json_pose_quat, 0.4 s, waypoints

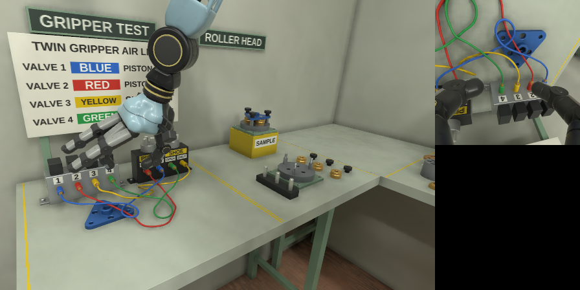R 823 -107 122, 41 7 -91, 40 88 25, 65, tips 0 -44 170, 30 124 157, 0 44 173, -30 125 157. Camera 417 326 369, 37 -87 -33, -91 -41 5
{"arm": {"position": [0.823, -0.107, 0.122], "rotation": [0.193, 0.227, 0.951, 0.085], "gripper": 0.065, "thumb": [0.000, -0.044, 0.170], "index": [0.030, 0.124, 0.157], "middle": [0.000, 0.044, 0.173], "ring": [-0.030, 0.125, 0.157]}}

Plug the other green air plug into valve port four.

{"arm": {"position": [0.796, -0.099, 0.155], "rotation": [0.224, 0.238, 0.945, 0.026], "gripper": 0.073, "thumb": [0.000, -0.049, 0.176], "middle": [0.000, 0.048, 0.178]}}
